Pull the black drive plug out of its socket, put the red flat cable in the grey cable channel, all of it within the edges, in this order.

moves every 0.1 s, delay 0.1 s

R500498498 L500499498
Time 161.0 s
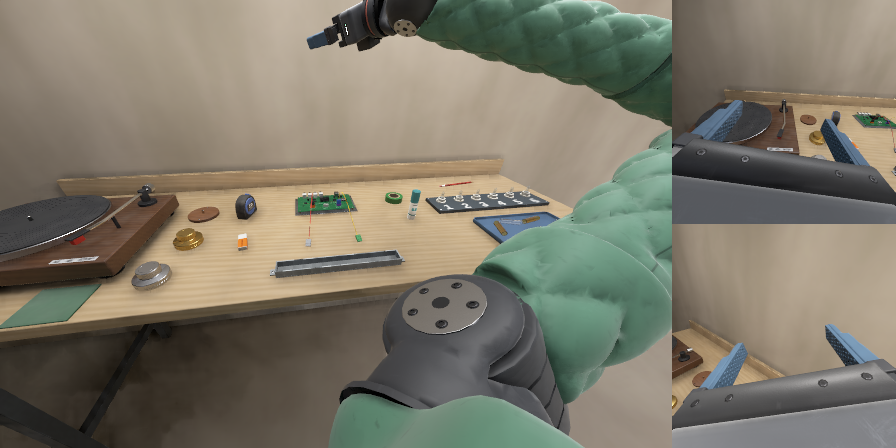C533 R497478412440507580572461558110e646510332 L367526308488507599598517511110e328560143

hold
L501498500
L502498503500500499500
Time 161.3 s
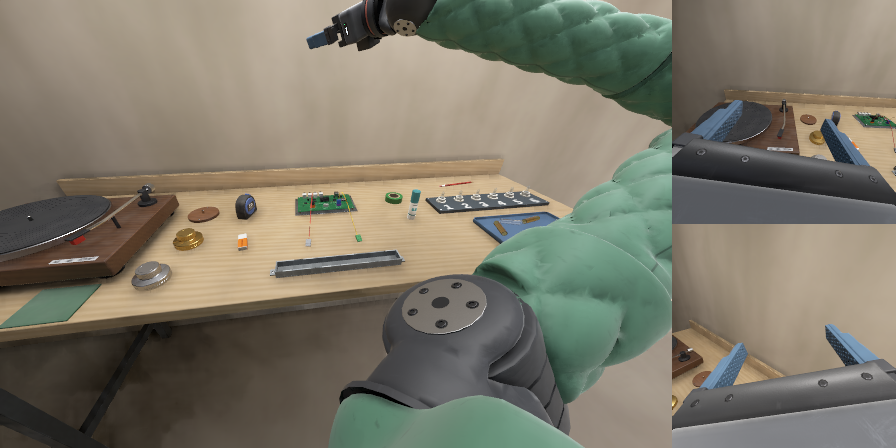C533 R497478412440507580572461558110e646510332 L367526308488507599598517511110e328560143

L503499505500501499500
L503499507500501498500
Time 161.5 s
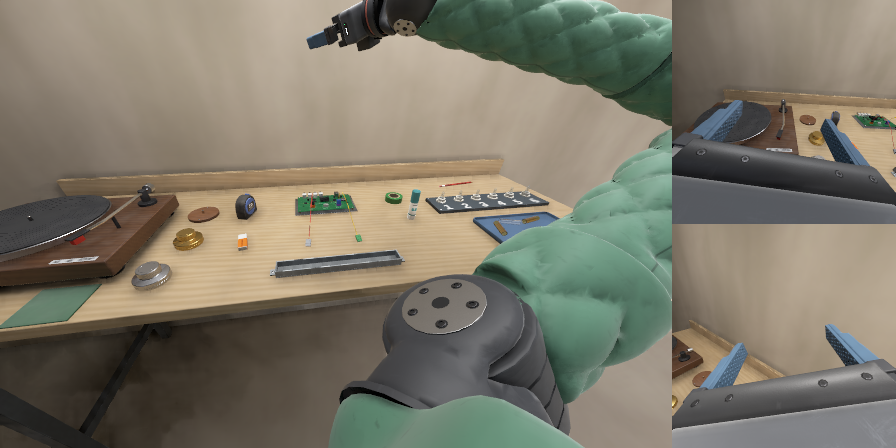C533 R497478412440507580572461558110e646510333 L368526309488507599598516511110e328560145

L504499509500501498500
L505499512499501498500e496494517
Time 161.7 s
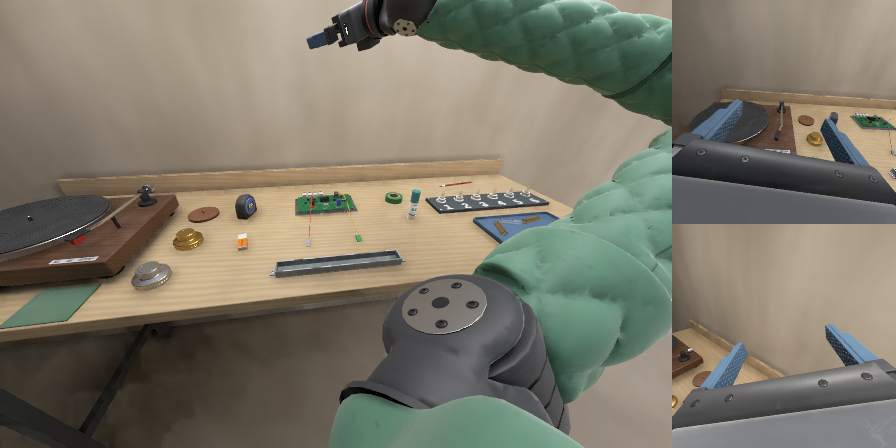C533 R497478412440507580572461558110e646510332 L369526311489508599598515510110e327560147

L506498515499501497500e495493520
L508498517499502496500e494496522
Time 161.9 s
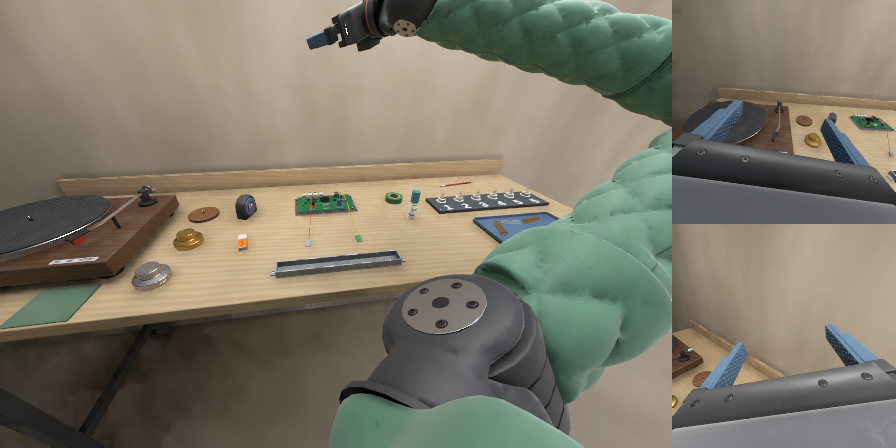C533 R497479412440507580572461558110e646510332 L370526315490509599599513509110e326559150

L510500519499502496500e495496525
L511499521499502496500e495493527
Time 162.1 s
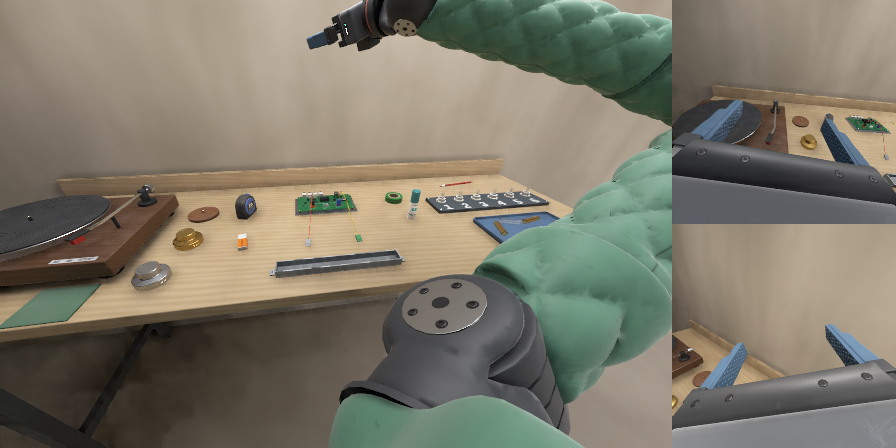C533 R497478412440507580572461558110e646510332 L372526319492510599599510507110e325558155

L512499523498502496500e495493530
R501498498 L514499525498502496500e496491534
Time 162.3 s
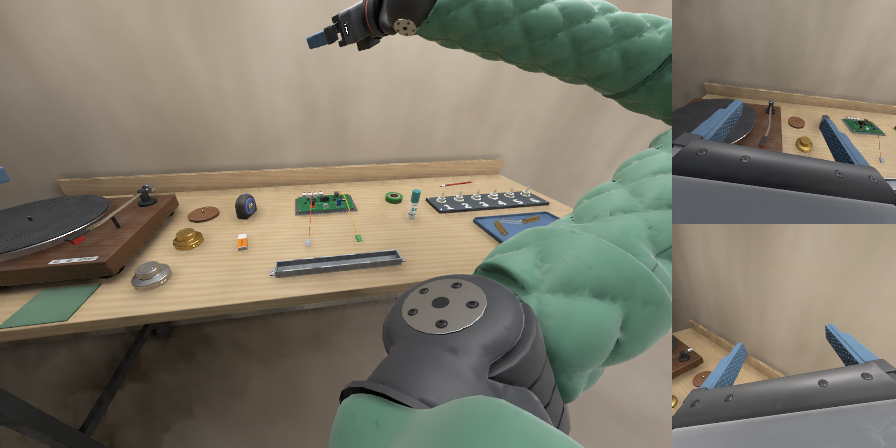C533 R497478412440507580572461558110e646510332 L374526324494511599600507506110e324556160

L516500527498502496500e496490534
L519500529497503495500e497489537
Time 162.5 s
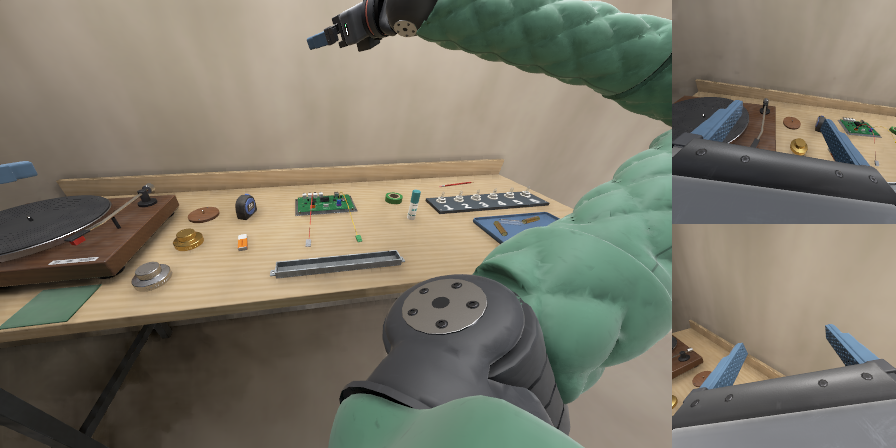C533 R497479412440507580572461558110e646510332 L377527330495513599600504504110e323555167

L520502529497503495500e499490539
L522502531497502495500e500487541
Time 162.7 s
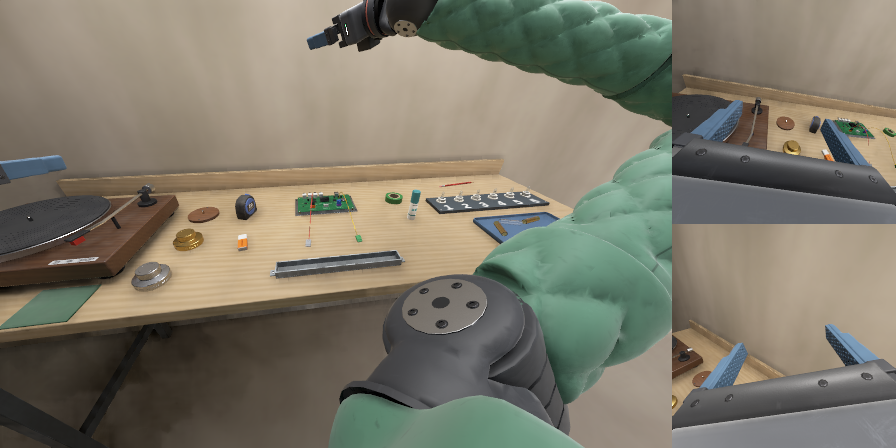C533 R497479412440507580572461558110e646510332 L382527337498516599600500502110e323552175

L524502532496502496500e502483543
L527502532496502496500e504483545
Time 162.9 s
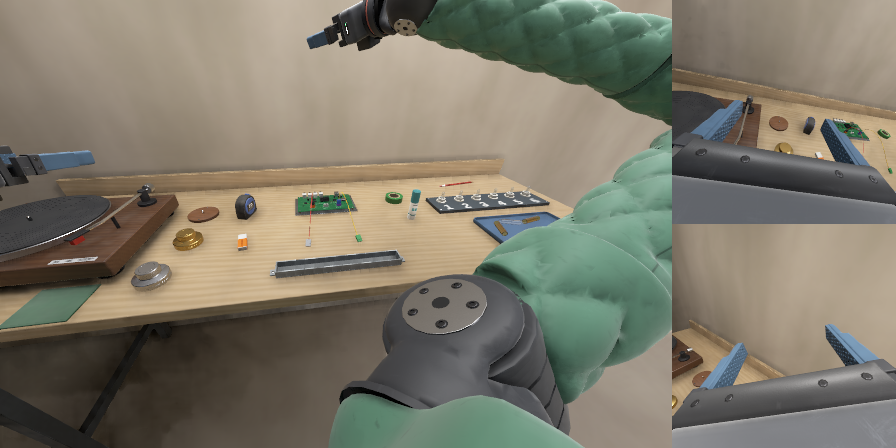C533 R497478412440507580572461558110e646510332 L387528344500519598600497500110e323549184

L528504533495502496500e505484545
L530504533495502496500e507482545
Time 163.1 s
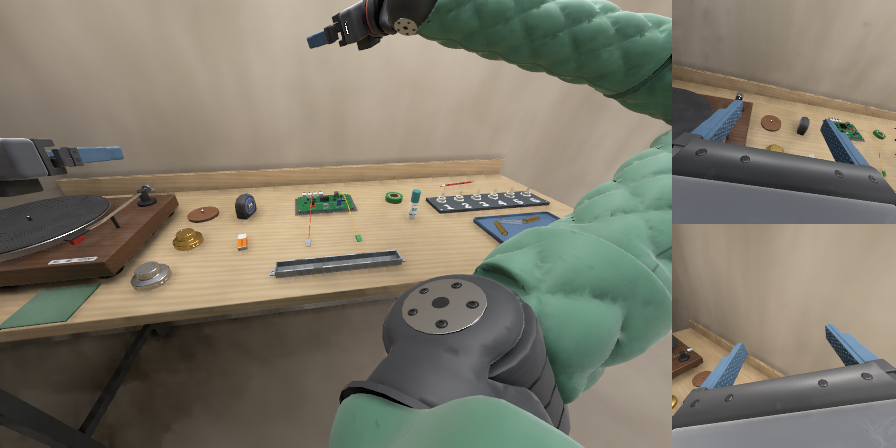C533 R497478412440507580572461558110e646510332 L393529352503522598600494499110e324545193

L532506533495502497500e510481547
L533506533495501497500e512480547
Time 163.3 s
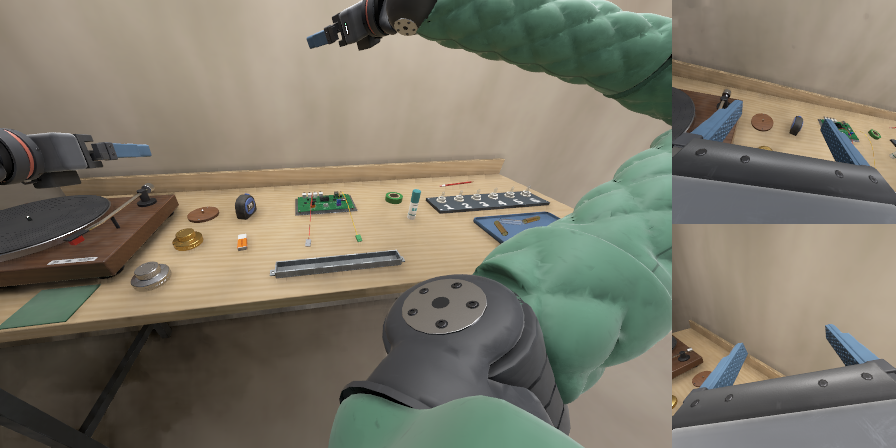C533 R497478412440507580572461558110e646510332 L400530359505526597600491497110e325541202

L535508532495501497500e515481548
L537509532495501498500e517479547
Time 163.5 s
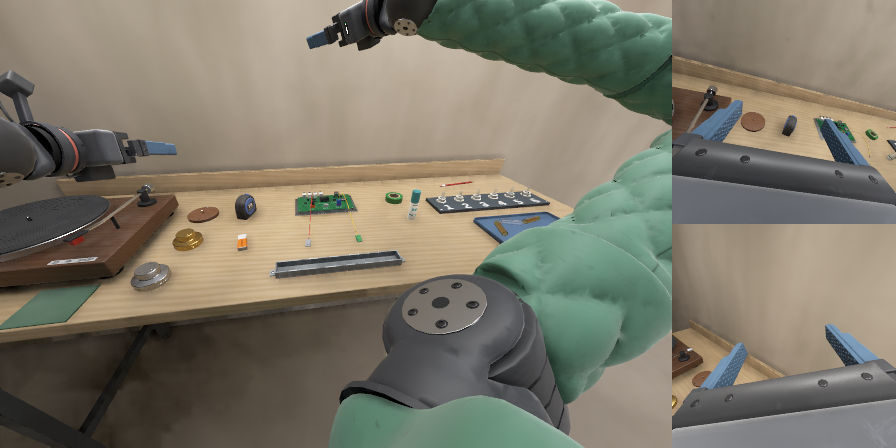C533 R497478412440507580572461558110e646510332 L407532367506530595599488497110e328536212

L536509530495500499500e519478545
L537511529494500499500e522478546
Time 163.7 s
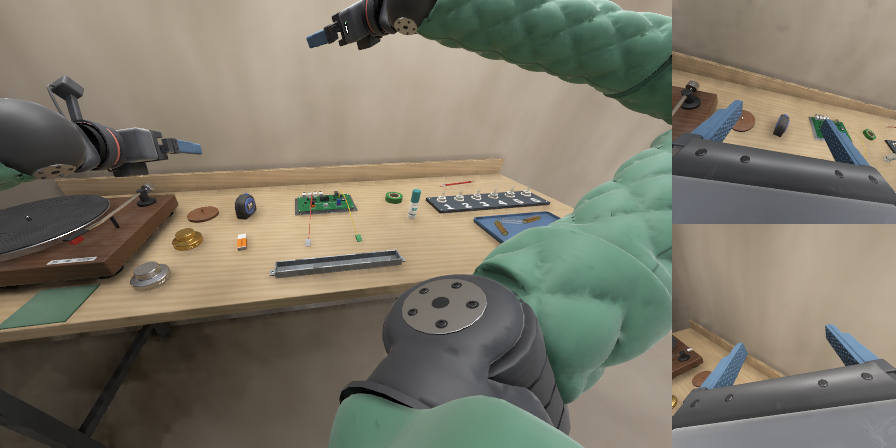C534 R497478412440507580572461558110e646510331 L415534374507533594599487497110e332531222

L538512528494500499500e524480546
L537513527495499499500e526480544
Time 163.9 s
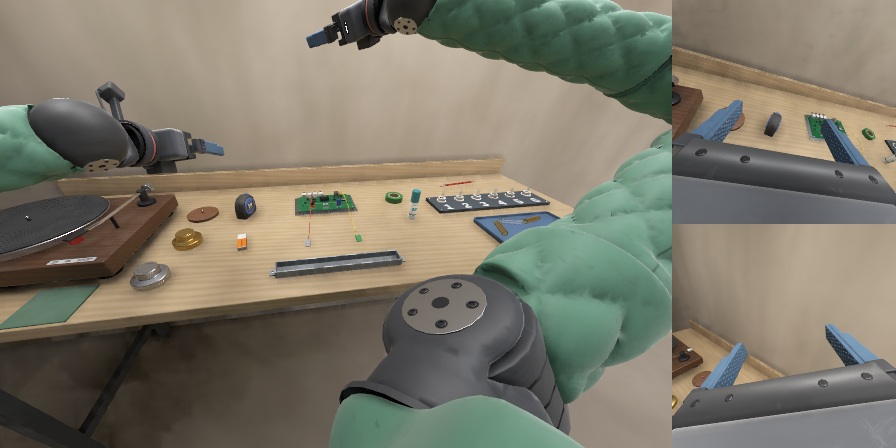C534 R497478412440507580572461558110e646510331 L423537381508538592599486498110e337526231

L538514525495499500500e529478543
L537514523495499501500e530480541
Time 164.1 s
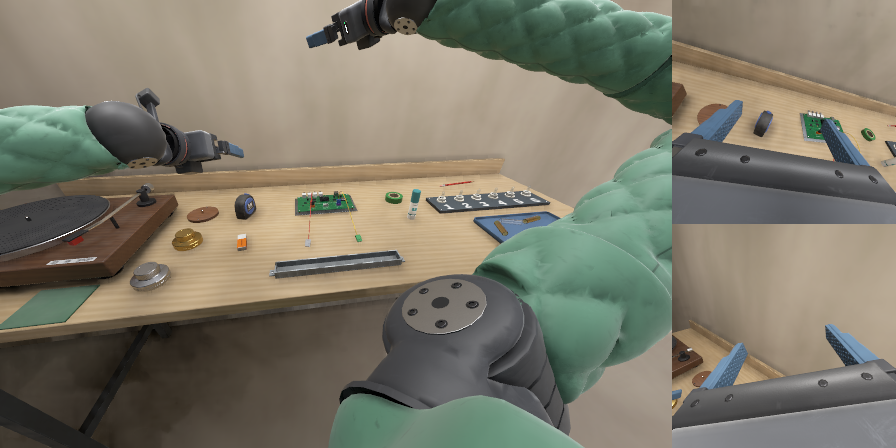C534 R497478411440507580572461558110e646510331 L432541387507541591599485499110e342521240

L536515522495499501500e531482540
L535516521495499501500e533482538
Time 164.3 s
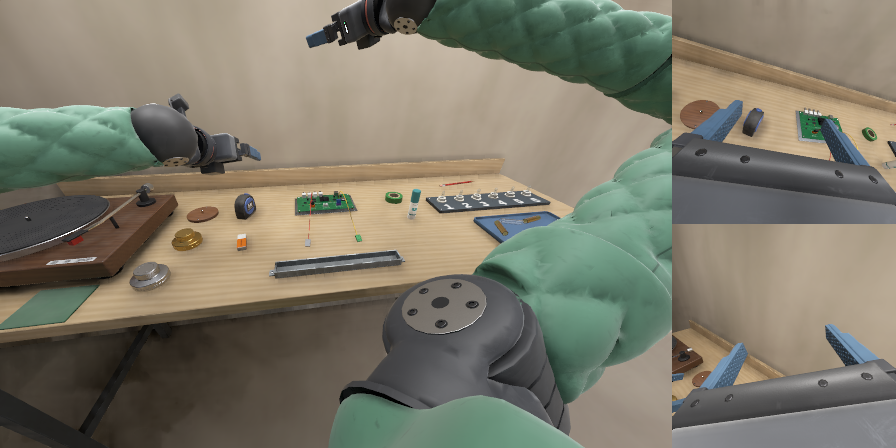C534 R497478411440507580572461558110e645510331 L440544392506545589599486500110e348517248

L534516519495498501500e534483536
L533516517496498502500e534485534
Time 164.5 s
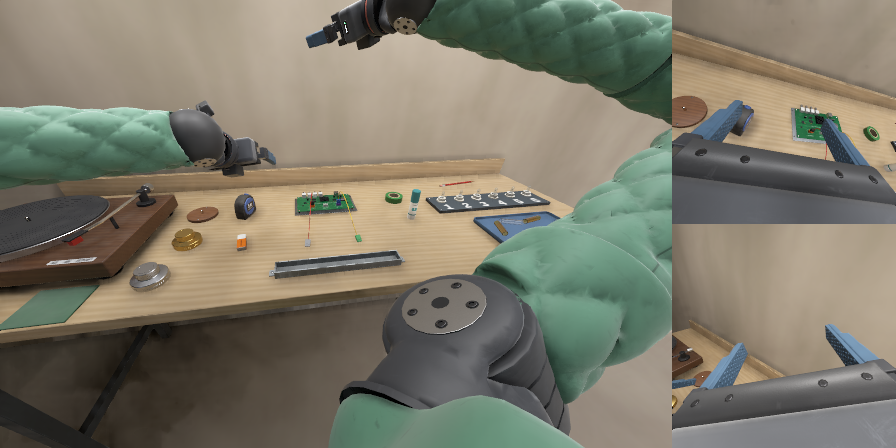C534 R497478411440507580572461558110e645509331 L447548397505548588599487502110e355512256

L531516516497498502500e534487532
L529515514497498502500e534488530
